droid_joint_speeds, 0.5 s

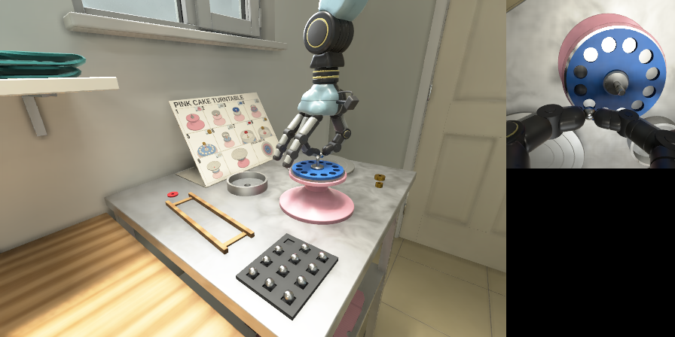R joints 7 38 4 114 -5 28 -69, 656 -39 125, 0 1 -100, 36 93 1, 9, tips 0 -18 158, 30 111 168, 0 14 160, -30 110 168. Torso joints 635. Base. Camera 311 463 315, 73 -58 -35, -63 -77 -4

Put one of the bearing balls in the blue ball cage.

[0.00, 0.05, 0.00, -0.01, -0.01, -0.05, 0.00, 0.97, 0.000, 0.000, 0.000, 0.000, 0.000, 0.000, 0.000, 0.000, 0.000, 0.000, 0.000, 0.000, 0.000, 0.000, 0.000, 0.000]
